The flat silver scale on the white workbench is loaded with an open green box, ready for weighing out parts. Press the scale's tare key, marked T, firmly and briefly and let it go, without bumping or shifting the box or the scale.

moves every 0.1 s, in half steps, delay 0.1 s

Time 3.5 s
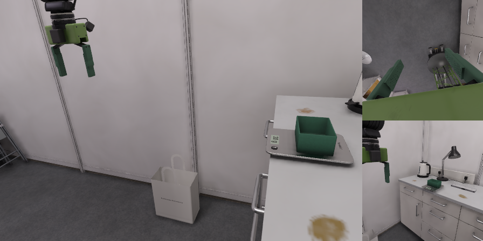C523 R415538436500600500594500465104e412365398

hold
B500500494
B500500480
B500500462
B500500447
B500500441
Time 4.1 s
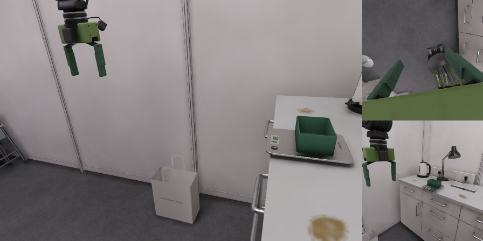C523 R428538434500600500590500457104e420365397

B500500443
B500500453
B500500469
B500500488
hold
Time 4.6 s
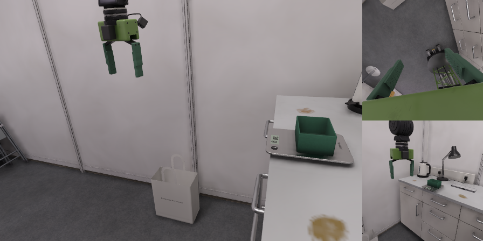C523 R456538427500600500582500443104e443365391

hold
hold
hold
hold
R513502501506500498485
R531502503511502496470
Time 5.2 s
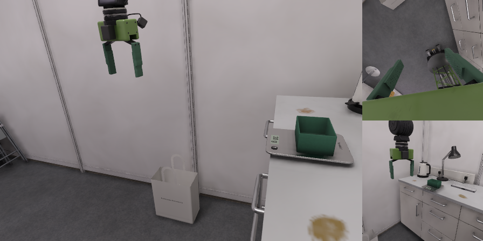C523 R455538427500600500582500443104e443365391

R551506504517502493500
R567512506522502491463
R587520503526504490500
R603524499528506485475
R609530494528506483500
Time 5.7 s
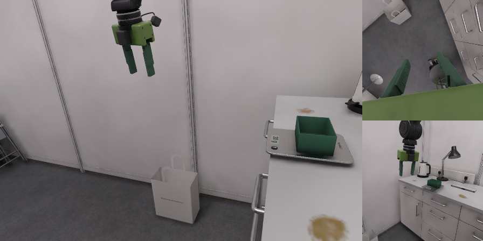C523 R471540428507598517581504441060e454367389

R612534489525506482477
R610538485523508482500
R608540479519508484477
R605542476517508483500
R603544473515510483478
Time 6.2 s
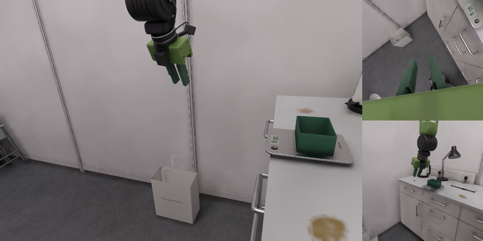C523 R500550424523590537578505438022e477378389

R600546470513510484500
R600546465511510485500
R596548460510510487500
R593550457508512488500
R592552456506512489500
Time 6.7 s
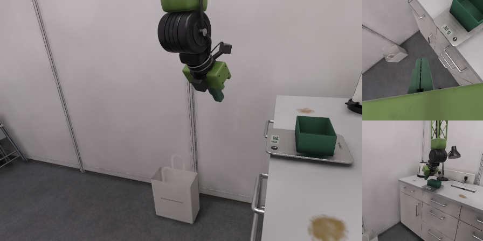C523 R527562416539581544573503431000e502395387

R587552453505512490500
R575546456503510492500
R562540461502510495500
R546530469501508497500
R533522479499506498500
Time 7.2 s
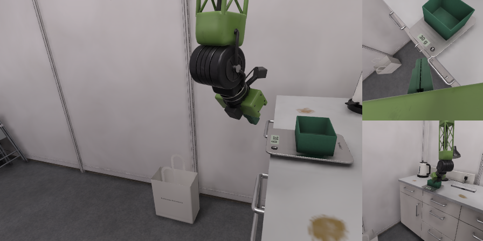C523 R549575404549576543565500424000e522411380

R519512488
R510508494500502500500
hold
R499500498
hold
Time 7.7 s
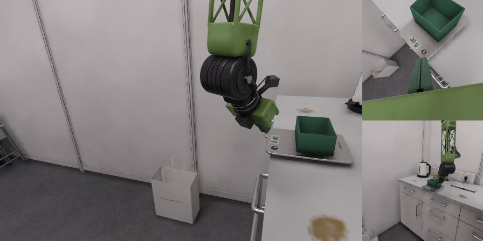C523 R554579400551576541563500422000e527415378

R500500500
R503502503
R513508512
R526518522
R541536533
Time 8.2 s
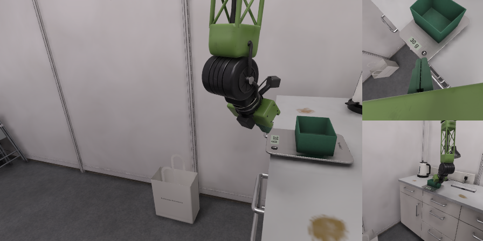C523 R556580402551576541563500422000e527416378

R548548539
R538554530
R522548517
R508538505
R503528501
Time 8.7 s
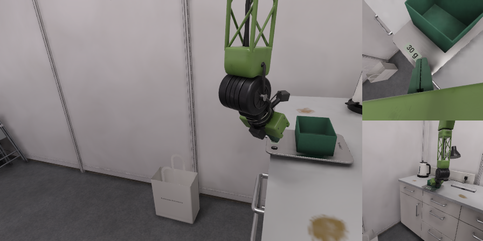C523 R565592409551576541563500422000e531428382

R497522499
R500518500
R500512500
R500508500
R500508500
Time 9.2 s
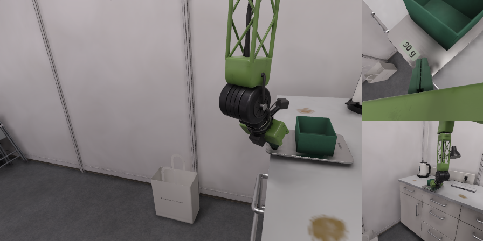C523 R565597409551575541563500422000e533433383

hold
R500496500
R500482500
R497462497
R493444494500500500526
R484426487
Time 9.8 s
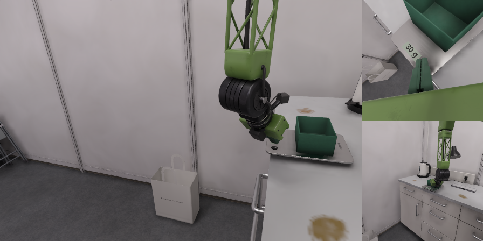C523 R565589408551576541563500422001e531426381

R475414480500500500540
R462414470500500500540
R453424462500500500540
R452440461500500500540
R456452464500500500540
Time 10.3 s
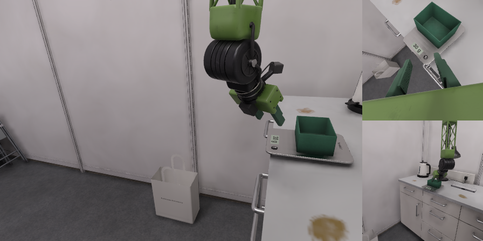C523 R555569401551575541563500422060e524408375

R466470473500500500537
R478482481
R489494489
R497498497
hold
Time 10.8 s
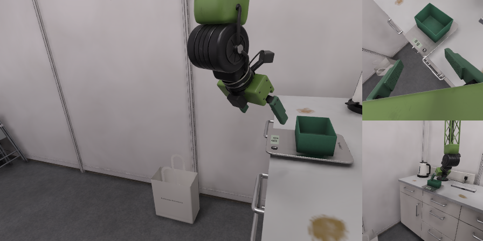C523 R549563395551575542563500422104e520400372

hold
hold
hold
hold
hold
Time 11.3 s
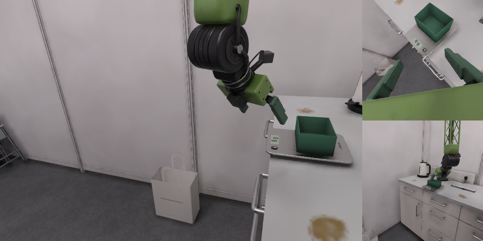C523 R549563396551575542563500422104e520400372

hold
hold
hold
hold
hold
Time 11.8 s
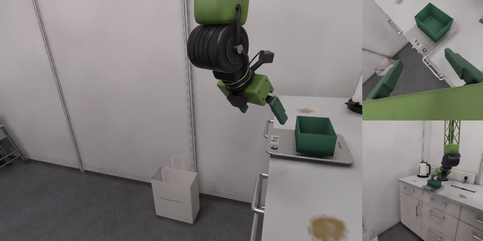C523 R549563396551575542563500422104e520400372

done
